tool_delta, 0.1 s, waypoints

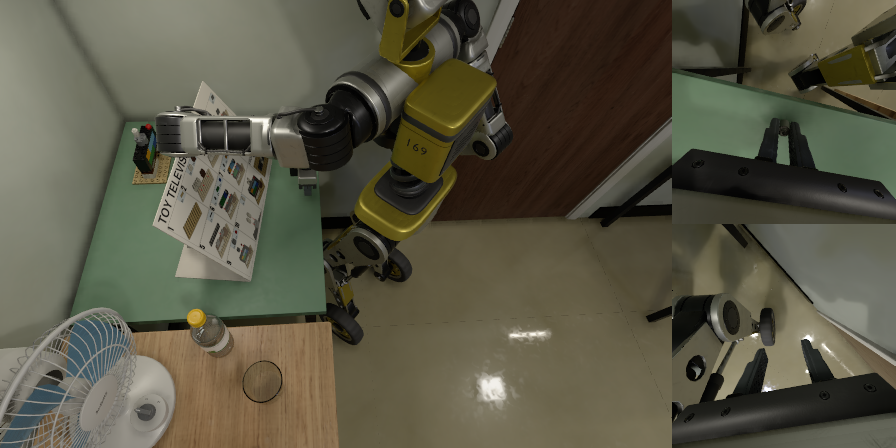R 283 1102 869, 0 100 0, 48 0 88, 48. L -45 893 645, 0 100 0, 8 0 -100, 14. Base. Camera 1677, 3 86 51, 100 -4 0

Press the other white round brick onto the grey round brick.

R500500500500501500500 L493497457500500500486 B500500500
